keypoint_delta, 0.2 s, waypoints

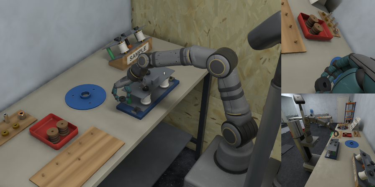R -95 900 1143, 0 100 0, -99 0 11, 23, tips 12 21 104, 20 57 106, 6 57 105. Base. Camera 1012, -1 61 79, 100 2 0

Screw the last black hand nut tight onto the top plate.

R552469556485500503514500497t502514497i499493498m500494498 B500500501
